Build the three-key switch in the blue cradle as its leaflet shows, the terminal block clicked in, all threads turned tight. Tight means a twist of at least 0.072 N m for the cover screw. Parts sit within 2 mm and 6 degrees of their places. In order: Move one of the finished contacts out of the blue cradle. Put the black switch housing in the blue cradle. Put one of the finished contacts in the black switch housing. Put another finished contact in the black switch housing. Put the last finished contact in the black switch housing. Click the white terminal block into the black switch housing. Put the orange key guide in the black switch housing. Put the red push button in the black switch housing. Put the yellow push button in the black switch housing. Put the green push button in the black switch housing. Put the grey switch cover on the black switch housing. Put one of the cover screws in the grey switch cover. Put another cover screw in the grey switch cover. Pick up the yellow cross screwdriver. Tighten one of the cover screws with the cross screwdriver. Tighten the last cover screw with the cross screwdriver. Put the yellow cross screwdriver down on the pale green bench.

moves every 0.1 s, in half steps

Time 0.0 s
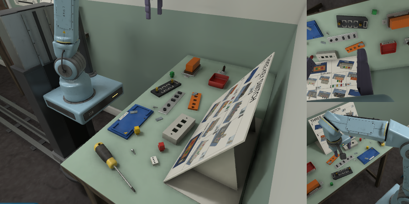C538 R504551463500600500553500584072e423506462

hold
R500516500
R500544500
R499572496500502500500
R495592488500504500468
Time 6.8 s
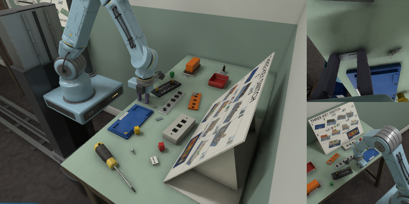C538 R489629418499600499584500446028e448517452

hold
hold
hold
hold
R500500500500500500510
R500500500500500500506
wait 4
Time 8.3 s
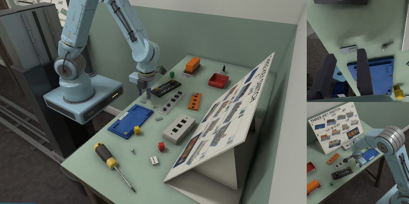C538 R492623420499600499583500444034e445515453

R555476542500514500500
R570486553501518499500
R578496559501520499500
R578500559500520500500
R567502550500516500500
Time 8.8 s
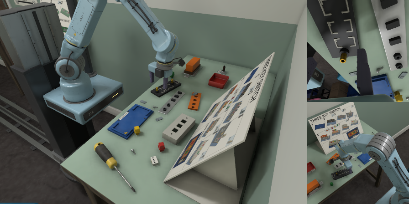C538 R511620434499600500572500430068e452519462

R555506539500514497500
R538510527500510497500
R526516520500506500500
R512512510500504500500
hold
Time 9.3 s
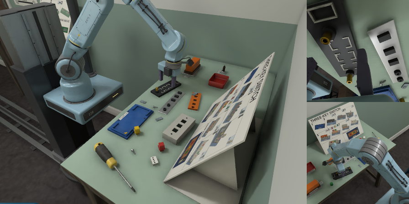C538 R519623440500600500566500425068e459523466

R500500500
hold
hold
R496510498
R492524494501500499500
R493528495
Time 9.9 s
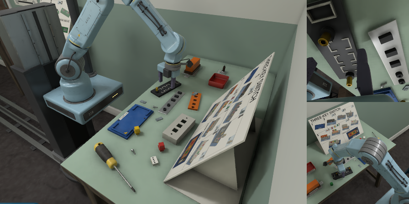C538 R518625440500600500567500425068e460524466

R496522498
R499514501
R499508501
hold
R500502503
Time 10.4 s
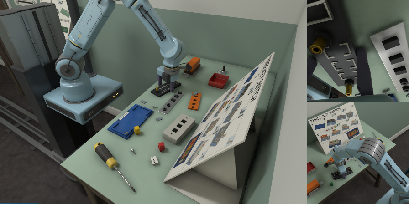C538 R517629440501600500566500425068e461525465

R500500500500500500485
R500500500
hold
hold
hold
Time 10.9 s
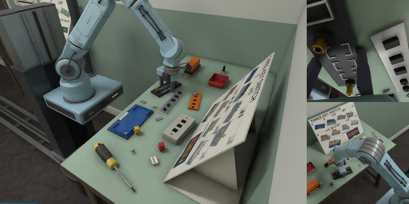C538 R517629440501600500566500425057e461525465

hold
R500500500500500500494
hold
hold
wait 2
R500482500
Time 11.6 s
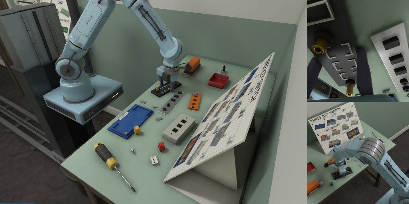C538 R517629440500600500566500425057e461525465

R499466499500496500500
R490464492500482500500
R484472482500464500500
R477478475501448501500
R472486472501440501500
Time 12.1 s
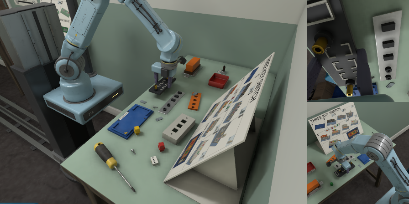C538 R513621436500600501586500449057e455520462

R470492470500438500500
R469492469500436500500
R469494472500436500500
R469496472499434501500
R469496469499434501500
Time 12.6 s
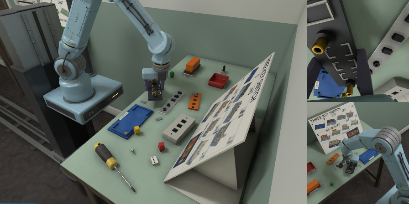C538 R505619428500600500600500509057e448517453

R470496470500436500500
R470498470500436500500
R470498470500436500500
R469498469500436500500
R469498469499434501500
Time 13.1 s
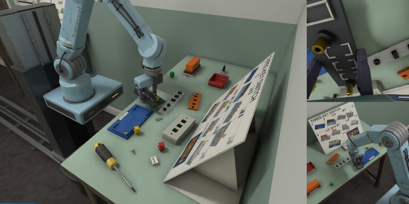C538 R496619419500600500576500565057e442515446

R470498470499434501500
R470500470500436500500
R469500469500434500500
R469500469500434500500
R470500470500436500500
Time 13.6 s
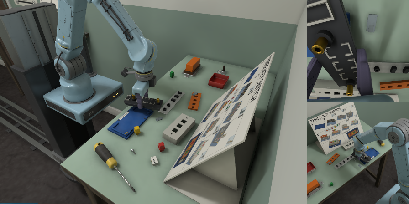C538 R488619411500600500524500597057e436513440

R469500469500436500500
R469500469500434500500
R470500470500436500500
R470500470500434500500
R469502469500434500500
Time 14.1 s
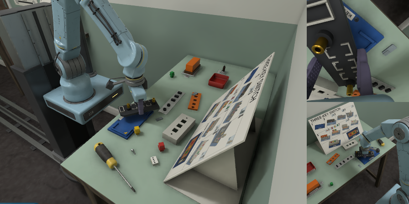C538 R480619402500600500462500593057e430513434

R469504472500436500500
R469506472501436499500
R472508472501440499500
R477510475500448500500
R484514485499464499500
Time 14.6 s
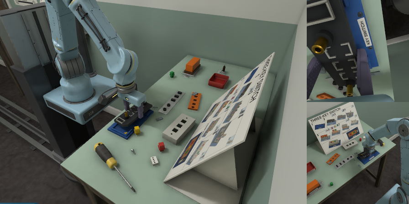C538 R473622395500600501420500560057e425513428

R489518491499480499500
R496514496500492500500
hold
hold
hold
R499500499500498500500
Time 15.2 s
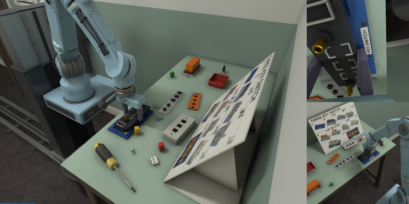C538 R472624394500600501416500555057e425514425

R496502496
R496504496
R496506496
R497506497
R499506499
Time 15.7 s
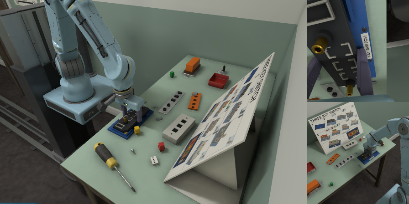C538 R471625393500600501416500554057e425515424

R500508500
R501510501
R500508500
hold
R500502500500500500500
hold
hold
R500500500
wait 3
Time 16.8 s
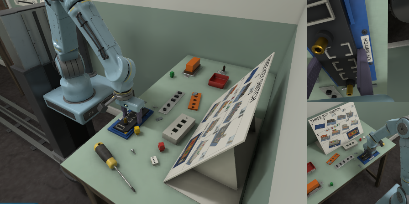C538 R471627393500600500416500554057e426515423

R500500500500500500510
R500500500500500500507
hold
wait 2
R499500501
R499496501
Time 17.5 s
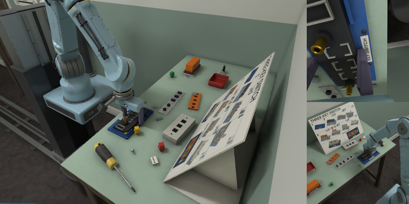C538 R471627394500600500416500554064e426515424

R499480501
R500464503
R506456513
R513456529500500500475
R522468553
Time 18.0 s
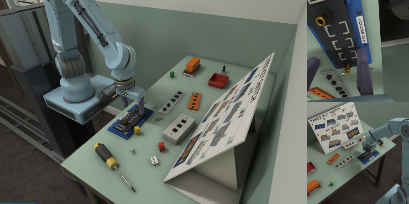C538 R472617398500600500416500554059e422512430

R531482572
R534494582
R533504581
R529516568
R523526549
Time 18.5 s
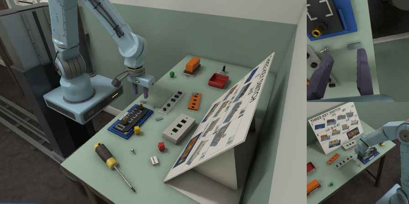C538 R481618418500600500416500554039e425510438

R511530527
R502530511
R501518501
hold
R500500500
hold
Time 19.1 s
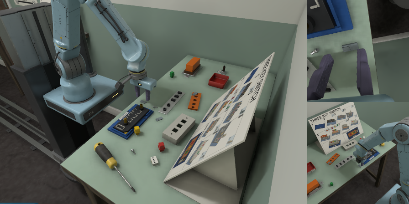C538 R482623421500600500416500554039e429512436

R500502500
R501514507
R502526511499498501500
R502526509
R501520501
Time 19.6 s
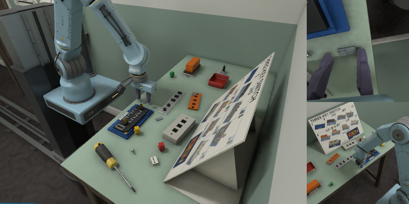C538 R482628422499600500415500553039e432513435

R501514499
R501510499
hold
hold
R500498500500500500486
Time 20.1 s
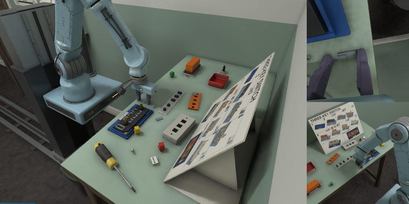C538 R482629422499600500415500553039e434514434

hold
R500500500
hold
hold
hold
R500482500500500500496
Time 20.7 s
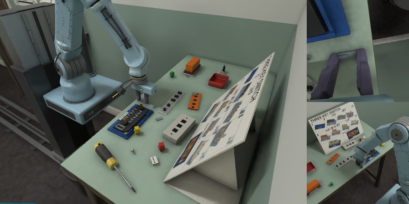C538 R482629422499600500415500553028e434514434

R500462500
R499444496
R496434487500500500500
R492430461
R486440434
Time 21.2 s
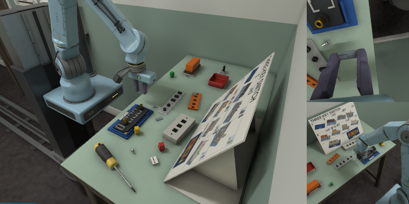C538 R481612416500600499415500553028e424509440

R483478419
R483518419
R488542443500498500500
R494550473
R499546493
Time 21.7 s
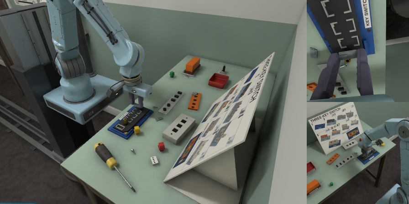C538 R478619401500600500415500553028e425512431

R500536500
R500518503
hold
R500500500
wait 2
R499502499
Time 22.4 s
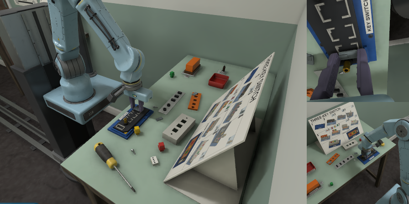C538 R478623401500600500415500553028e428514429

R499504496
R497506494497502500500
R499506496
R499506499
R499506499
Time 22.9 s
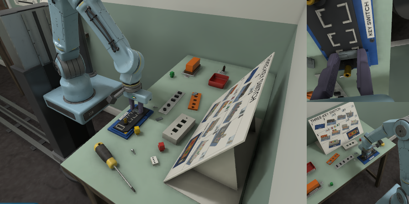C538 R477624400500600498415501553028e428514428

R500504500
hold
hold
R500502500500500500510
R500502500500500500506
hold
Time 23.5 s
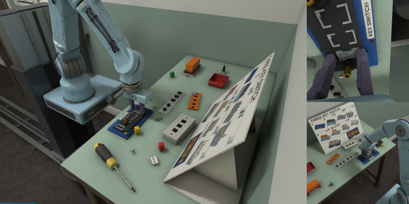C538 R477625400500600498415501553034e428514428

hold
hold
R499500501
hold
R499500501
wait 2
R500472500
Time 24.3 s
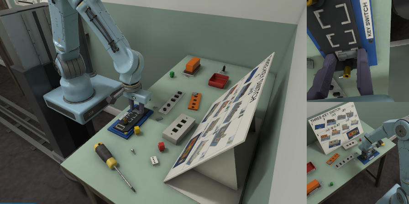C538 R477624401500600499415501553034e428514428

R504448502500502500500
R522452512500516500500
R546474523500534500505
R565488533501550501500
R575494537501558501500
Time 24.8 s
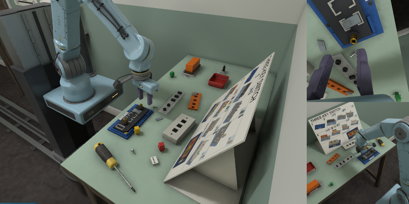C538 R488615406499600499435500576039e429513433

R583496541500560500500
R582498542499562499500
R580498540500562500500
R580500540501562499500
R580500540500562497500
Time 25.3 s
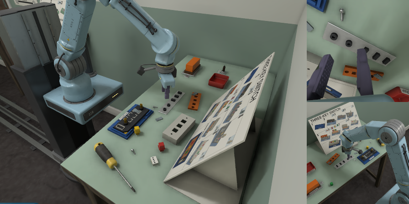C538 R510614417499600500487500599039e444518437

R580502540500562500500
R582504542500562500500
R583504541500562500500
R580504540500562500500
R579508539499560499500
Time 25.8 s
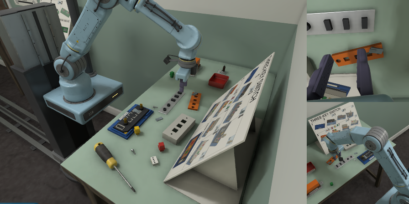C538 R533615429499600500545500589039e461527444

R572512537499554499500
R562516533500548500500
R544524522501534499500
R524528511501518499500
R508518503
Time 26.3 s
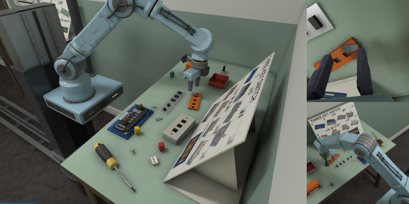C538 R545621435499600501571500571039e472536450

R503504500499502499500
hold
hold
R505514493
R509526489500502500500
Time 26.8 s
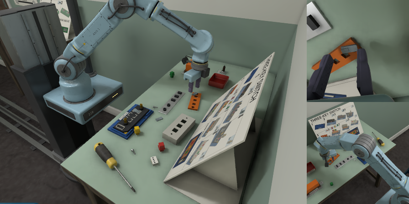C538 R546622434500600500571500570039e473537450

R508528490
R502520496
R499514499
R500510500
hold
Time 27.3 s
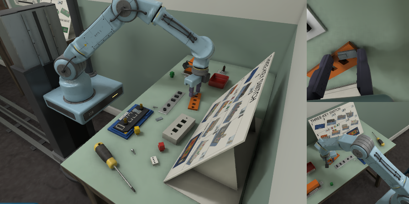C538 R546627433500600500572500569039e475540449

hold
R500500500500500500486
hold
hold
hold
hold
